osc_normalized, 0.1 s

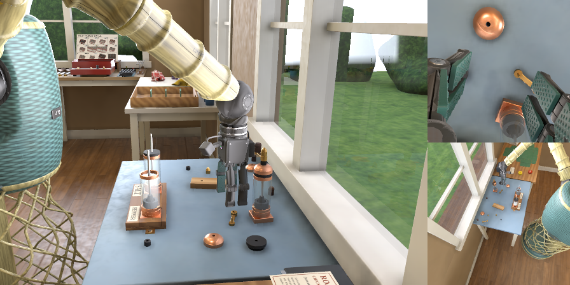R 726 -251 913, -1 1 -100, -28 96 1, 70. Base. Camera 711 -1111 1310, -3 95 -30, 100 4 1

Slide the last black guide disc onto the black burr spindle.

[0.084, -0.080, -0.074, -0.009, -0.001, 0.013, -0.24, 0.000, 0.000, 0.000]
